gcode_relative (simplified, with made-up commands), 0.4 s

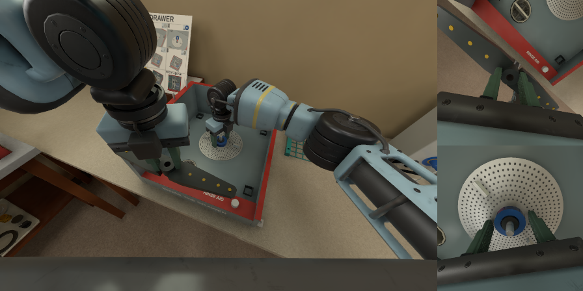R 607 -7 56, 0 1 -100, 70 -72 0, 63. L 361 104 256, 1 1 -100, 14 -99 -1, 30. Base. Camera 200 0 501, 65 0 -76, 0 -100 0

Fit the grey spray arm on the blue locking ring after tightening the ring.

T1 G91 G1 X0.0 Y0.2 Z-0.2 A-0.5 B-0.2 C48.3 S62.7
T2 G91 G1 X0.0 Y0.0 Z0.0 A0.0 B0.0 C0.0 S21.2
